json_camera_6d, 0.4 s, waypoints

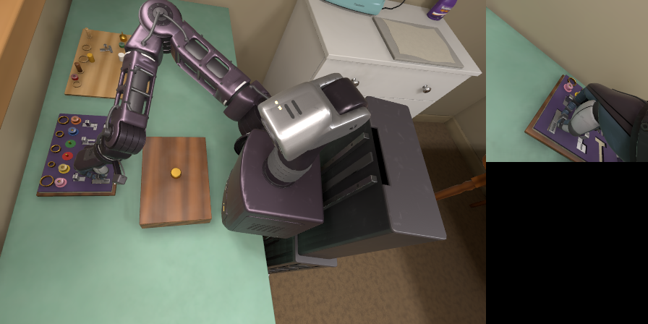R -375 37 630, -22 48 85, -98 -7 -21, 1, tips 12 30 104, 13 49 106, 5 37 60, -8 34 53, -18 33 48. Base. Camera 1490, 23 -44 -87
{"arm": {"position": [-0.375, 0.037, 0.630], "rotation": [0.044, 0.877, -0.479, -0.975, -0.067, -0.211], "gripper": 0.001, "thumb": [0.012, 0.030, 0.104], "index": [0.013, 0.049, 0.106], "middle": [0.005, 0.037, 0.060], "ring": [-0.008, 0.034, 0.053], "little": [-0.018, 0.033, 0.048]}, "base": [0.000, 0.000, 0.000]}

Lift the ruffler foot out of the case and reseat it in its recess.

{"arm": {"position": [-0.373, 0.035, 0.628], "rotation": [0.048, 0.864, -0.502, -0.944, -0.125, -0.305], "gripper": 0.000, "thumb": [0.013, 0.033, 0.104], "index": [0.013, 0.045, 0.104], "middle": [0.005, 0.037, 0.061], "ring": [-0.008, 0.034, 0.053], "little": [-0.018, 0.033, 0.048]}, "base": [0.000, 0.000, 0.000]}
